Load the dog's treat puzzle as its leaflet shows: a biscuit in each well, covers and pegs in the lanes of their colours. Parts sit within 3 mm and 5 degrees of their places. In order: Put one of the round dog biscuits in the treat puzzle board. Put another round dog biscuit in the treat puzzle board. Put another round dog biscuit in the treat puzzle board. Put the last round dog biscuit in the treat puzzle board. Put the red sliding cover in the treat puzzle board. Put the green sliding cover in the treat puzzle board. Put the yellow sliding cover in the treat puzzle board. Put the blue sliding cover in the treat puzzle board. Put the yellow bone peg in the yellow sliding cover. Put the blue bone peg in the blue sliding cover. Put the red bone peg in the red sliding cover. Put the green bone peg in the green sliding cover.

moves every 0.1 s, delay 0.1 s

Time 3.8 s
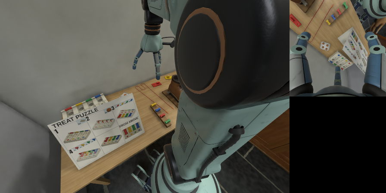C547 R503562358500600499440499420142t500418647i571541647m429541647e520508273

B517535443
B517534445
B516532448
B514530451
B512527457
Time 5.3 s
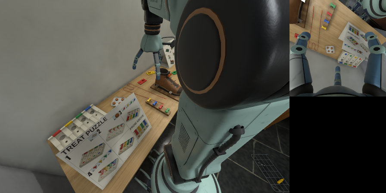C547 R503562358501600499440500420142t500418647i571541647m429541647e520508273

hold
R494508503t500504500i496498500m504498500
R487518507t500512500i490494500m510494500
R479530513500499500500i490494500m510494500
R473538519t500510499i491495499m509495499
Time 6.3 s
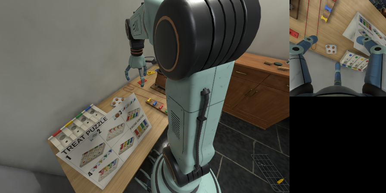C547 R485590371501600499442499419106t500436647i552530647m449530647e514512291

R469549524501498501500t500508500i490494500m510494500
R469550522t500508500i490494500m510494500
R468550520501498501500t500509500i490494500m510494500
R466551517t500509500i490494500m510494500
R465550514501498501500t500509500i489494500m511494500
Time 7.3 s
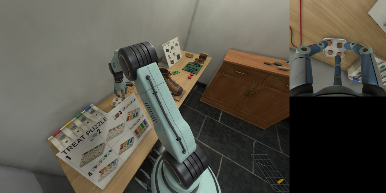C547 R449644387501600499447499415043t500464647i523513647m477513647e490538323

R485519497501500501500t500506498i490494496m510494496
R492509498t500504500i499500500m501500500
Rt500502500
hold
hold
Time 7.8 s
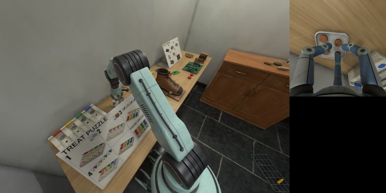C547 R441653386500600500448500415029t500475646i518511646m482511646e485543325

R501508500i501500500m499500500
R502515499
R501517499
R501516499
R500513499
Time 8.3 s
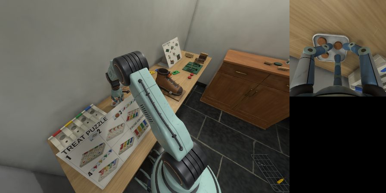C547 R441658385500600500448500415031t500476647i520512647m480512647e484545327

R500510500
R500506500
hold
hold
hold
Rt500505500i495497500m505497500
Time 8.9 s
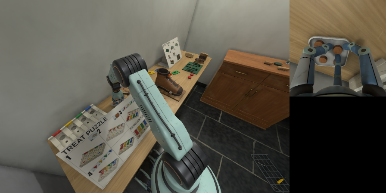C547 R441663385500600500448500415032t500476647i520512647m479512647e483547328

hold
Rt500505500
Rt500505500i495497500m505497500
Rt500501500i498499499m502499499
Rt500504498i493496497m507496497
Rt500508496i489494494m511494494
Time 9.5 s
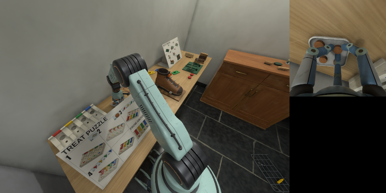C547 R441663385500600500448500415022t500481647i516509648m484509648e483547328

Rt500510495i487493493m513493493
hold
hold
R499489499
R496479496500501500500
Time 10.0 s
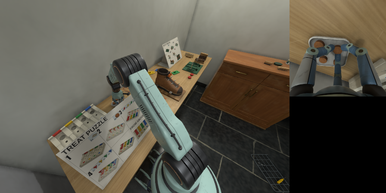C547 R442663385500600500448500415019t500482646i515509646m485509646e483546327

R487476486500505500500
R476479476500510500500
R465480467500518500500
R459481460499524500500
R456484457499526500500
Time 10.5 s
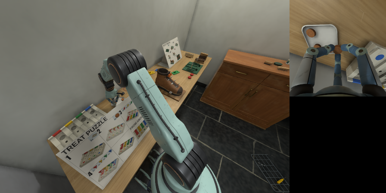C547 R432651375500600501435500424019t500482646i515509646m485509646e481541320

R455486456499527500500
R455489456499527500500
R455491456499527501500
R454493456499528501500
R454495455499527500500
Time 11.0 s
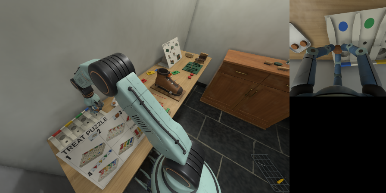C547 R407644351500600501406500465019t500482646i515509646m485509646e472540308

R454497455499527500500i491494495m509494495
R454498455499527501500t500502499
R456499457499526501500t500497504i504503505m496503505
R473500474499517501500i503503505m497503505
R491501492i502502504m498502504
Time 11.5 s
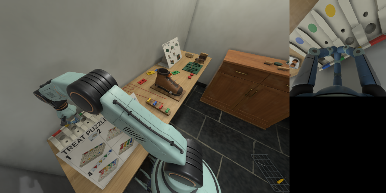C547 R383642326501600500401501515001t500489643i507503643m493503643e460549298

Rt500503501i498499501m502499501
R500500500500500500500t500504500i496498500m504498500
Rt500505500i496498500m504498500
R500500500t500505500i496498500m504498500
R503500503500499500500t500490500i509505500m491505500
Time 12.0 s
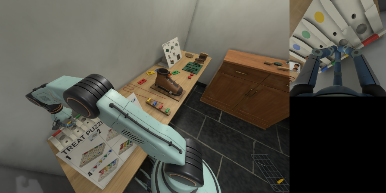C547 R380643324500600500402500521001t500491646i507504647m493504647e458550297

R509499510500498500500t500486500i512507499m488507499
R515499518500495500500m488507499
R523499527500491500500
R528501533500488500500
R531502536500486500500
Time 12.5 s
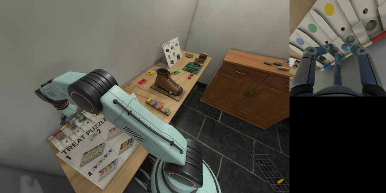C547 R386642331500600500401500513026t500478647i518510646m482511646e462547301

R531504536500486500500
R529505534501487500500
R525506530501490500500
R518505521500494500500
R511503513
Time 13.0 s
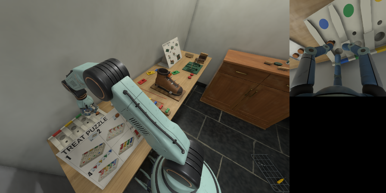C547 R402645350500600500401500489029t500477647i519511646m481511646e470543309

R505501506
hold
R500500499
hold
R500501500500497500500
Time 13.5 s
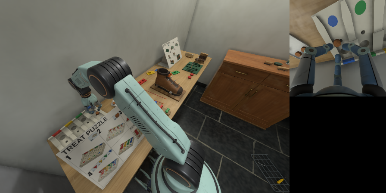C547 R405645354500600500401500487029t500477647i519511646m481511646e471543310

R500502500501491500500
R500503499501486500500
R499503499500484500500
R499504500500483500500
R500504500500483500500
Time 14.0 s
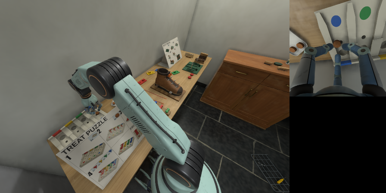C547 R405646353500600500405500469029t500477647i519511646m481511646e470544310

R500504499501483500500
R500504500501483500500
R500504500500484499500
R500504500500484499500
R500503499500483500500
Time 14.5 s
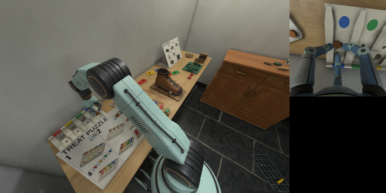C547 R405649353500600500420500440029t500477647i519511646m481511646e470544310

R500503499500483500500
R500504499501486500500
R499507499
R499508499500498500500
R498505497
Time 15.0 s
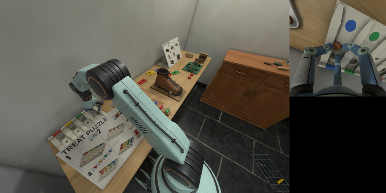C547 R405651353500600501438501422029t500477647i519511646m481511646e469545310

R497502496
R497501496
R497501496
R498502497
R498503497
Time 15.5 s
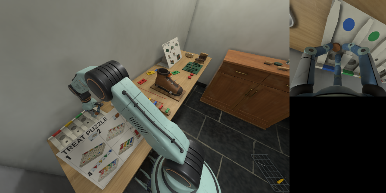C547 R403653351500600501438501421029t500477647i519511646m481511646e468546310

R499503498
R499503498
R499503499
R500502500
hold
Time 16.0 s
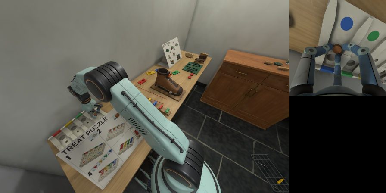C547 R403654350500600501438501421029t500477647i519511646m481511646e467547310

R500501500
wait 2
Rt500505500i497498500m504498500
hold
Rt500505500i496498500m504498500
Rt500501500i499500500m501499500
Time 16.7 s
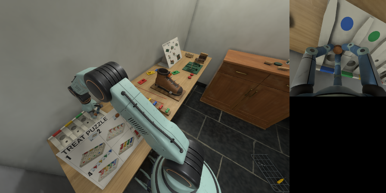C547 R403655350500600500438500421024t500480647i518510646m482510647e467547310

Rt500505497i495497497m505497497
Rt500508496i490494495m510494495
Rt500510495i488493493m512493493
Ri489493494
Rm511493494
hold
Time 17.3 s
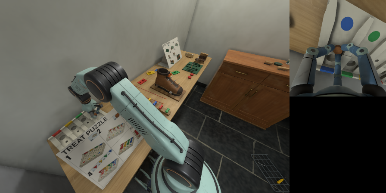C547 R403655350500600500438501421020t500482646i516509645m484510646e467547310

Ri489494495
R500497500
R499489501
R498484502500497500500
R497486502500491500500
R495491503500486500500
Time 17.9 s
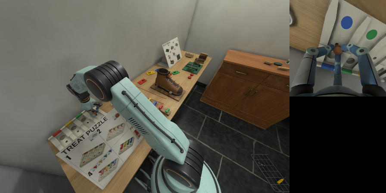C547 R402651350500600501440501420020t500482646i516509646m484509646e468546309

R494494505500483500500
R493495506500483500500
R492497506500483500500
R492499506500483500500
R492499506500483500500
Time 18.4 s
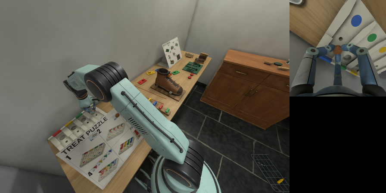C547 R399647353500600500466500406020t500482646i516509646m484509646e467548310

R491499506500485501500
R490499507500490501500
R491499507500494500500
R495500504
hold
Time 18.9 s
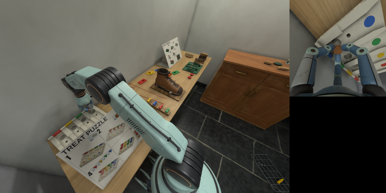C547 R394647356500600500489500401020t500482646i516509646m484509646e464553312

hold
R501506500
R501512501
R501513502
R500510501
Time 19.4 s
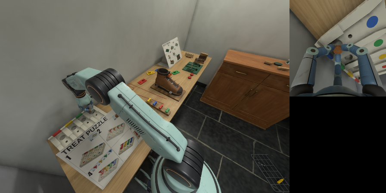C547 R394649357500600500489500401020t500482646i516509646m484509646e463555313

R500505500
R500501500501500500500
R500500500
hold
Rt500507497i492495496m508495496
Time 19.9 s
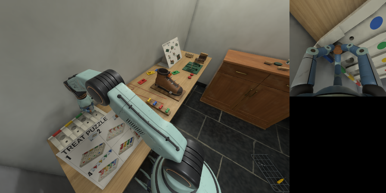C547 R394652357500600500489500401020t500482646i516509646m484509646e463556313

Rt500502499i497498499m503498499
Rt500499500i501501500m499501500
Rt500497500i503502500m497502500
Rt500495500i504503500m496502500
Rt500491500i507504500m493504500
Rt500493500m494503500
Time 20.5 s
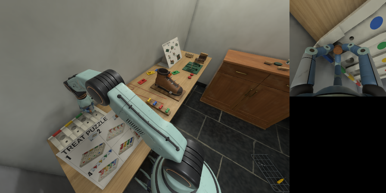C547 R394652357500600500489500401027t500479646i519511646m482511646e463556313

hold
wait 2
Rm500500501
hold
hold
R503492501500501500500t500504500i497498500m504498500
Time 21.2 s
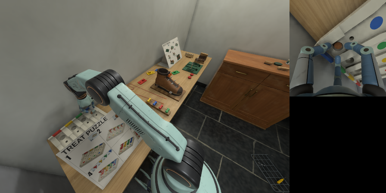C547 R394652357500600500489500401040t500472646i524514646m476514647e463556313

R507485503500503500500
R517487509500509500500m503498500
R527495516499517500500i497498500m504498499
R534499525499525500500t500505498i493496498m508495497
R537502531500531500500t500501500i499499500m502498499
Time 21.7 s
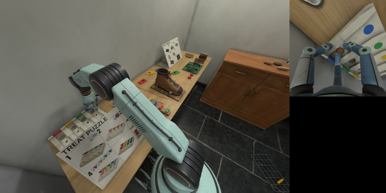C547 R403647362500600500470500405031t500476646i521512646m480512646e468550314

R535505535500533500500t500499501m498501501
R533506539499533500500i503502501
R530508541499533500500
R529509540500532500500
R527509537500529500500
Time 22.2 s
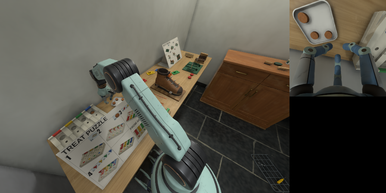C547 R421650383499600499420499441031t500476647i520512646m480512647e475550324

R525509533500525500500
R520508525500515499500
R513506516501506499500
R507503508501502500500
R502501502
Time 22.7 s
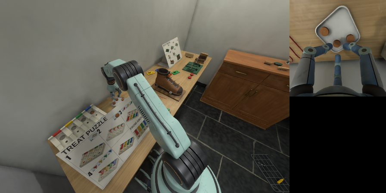C547 R432654397500600500405500468032t500476647i521512646m480512647e480556332

hold
hold
R500507501500499500500
R500514501
R500516501
R500513500
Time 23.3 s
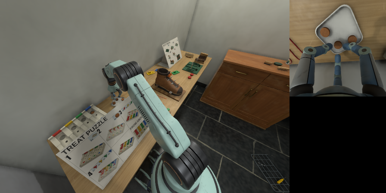C547 R432658398500600500405500467032t500476647i521512646m480512647e479558333

R500511500
R500510500
hold
hold
hold
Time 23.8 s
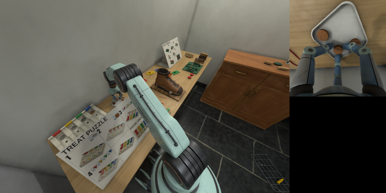C547 R432663397500600500405500467032t500476647i521512646m480512647e479561334

R500500500t500506500i497498501m505497500
hold
Rt500506500i496498501
Rt500506500i495497500m505497500
Rt500501500i494497500m501499500
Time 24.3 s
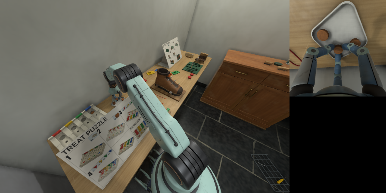C547 R432663398500600500405500467022t500482647i518510648m484509647e479560334

Rt500504498i495497497m505497497
Rt500507496i490494494m510494494
Rt500511494i487492492m514493492
hold
Rm512493494
Rt500509496
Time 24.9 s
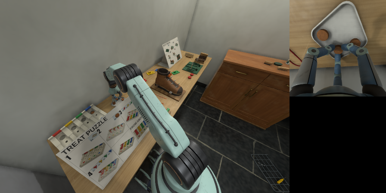C547 R432663398500600500405500467019t500483646i517510647m485509646e479560334

hold
hold
R499490499
R496480495500501499500
R489479485500503499500
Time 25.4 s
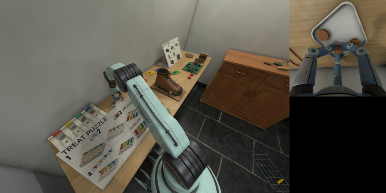C547 R432661397500600500405500467019t500483646i517509647m485508646e479560334

R480484475500506500500
R471486464500510500500
R465487456499514500500
R461489451499516500500
R461490450499516500500
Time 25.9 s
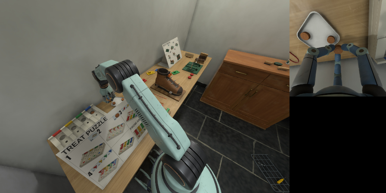C547 R420652382500600500402500482019t500483646i517509647m485508646e475552324

R462491451499516500500
R461492451500516501500
R460494450500516501500
R461495451499516500500
R460497451499517500500
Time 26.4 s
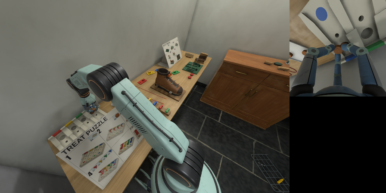C547 R398647354500600501401500513019t500483646i517509647m485508646e466549311

R461498452499516500500
R464499455499513501500
R469501461499510501500
R477501471499506501500
R484500481
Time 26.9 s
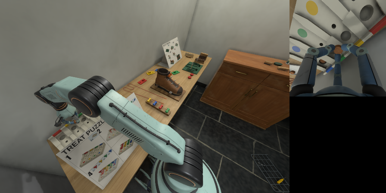C547 R379647329500600500408500539019t500483646i517509647m485508646e456555300

R492500491500501500500
hold
R500500500
hold
R501501500
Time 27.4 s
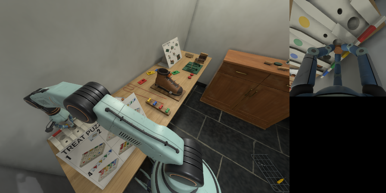C547 R374647324500600500409500541019t500483646i517509647m485508646e454558298

R501506500
R502511501
R502512501
R501509500500500501500
R500505500
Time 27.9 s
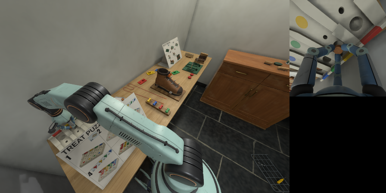C547 R375651324500600500409500541019t500483646i517509647m485508646e454558298

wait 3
Rt500505498i493496497m506497497
Rt500499500i499500500m501500500
Rt500498500i502501500m498501500
Rt500496500i504502500m496502500
Rt500491500i508504500m492505500
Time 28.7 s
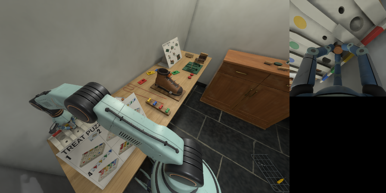C547 R375652324499600500409499541022t500481647i518510647m484509647e454558298

Rt500491500i507504500m492505500
Rt500494500i504503500
Rm498501500
hold
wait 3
R503492502t500502500i497498499m502499500
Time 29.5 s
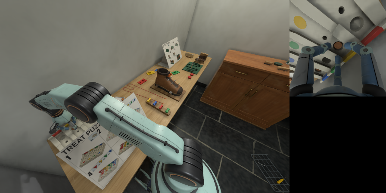C547 R375652324499600500409499541040t500472646i524514647m476514646e454558298

R507485507500499500500t500505498i493495497m506497498
R515486517500497500500t500501500i498498499m501499500
R525492528500495500500t500504499i494496498m505497498
R534495539500493500500t500499501i500500501m500500501
R540497545500491499500t500504499i495498499m505497499
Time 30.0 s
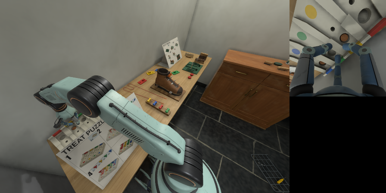C547 R381647331499600500407499537032t500475646i520511645m479512646e458553301

R542498548500490499500t500501500i500501500m500500501
R541500547500490499500t500505499i495497498m505497498
R542503548501490499500t500499501i503502501m497502501
R542505548501490499500t500498501
R541508547500490500500i504502502
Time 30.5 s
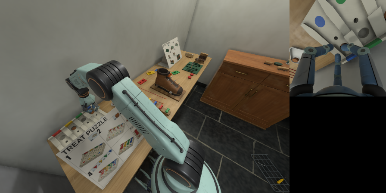C547 R404646357500600500402500520023t500479645i516510644m483510645e469546312

R540511546500491500500
R536514542501492499500
R531515536501494499500
R523512526501496500500
R516509518
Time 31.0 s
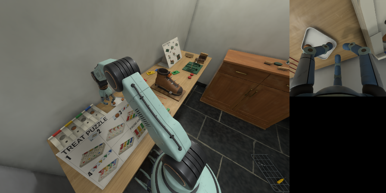C547 R424652381500600499400500504031t500476646i520512646m479512646e477549324

R508504509
hold
hold
hold
R500509501
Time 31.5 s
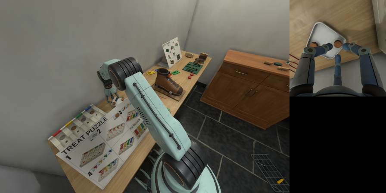C547 R428655386500600500400500502031t500476646i520512646m479512646e478550327

R501517502
R502517502
R502512501
R502509501
R501508501
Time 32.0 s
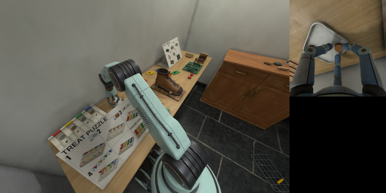C547 R429661387500600500400500502031t500476646i520512646m479512646e477554328

hold
R500501500
hold
hold
Rt500505500i496498500m504498500
hold
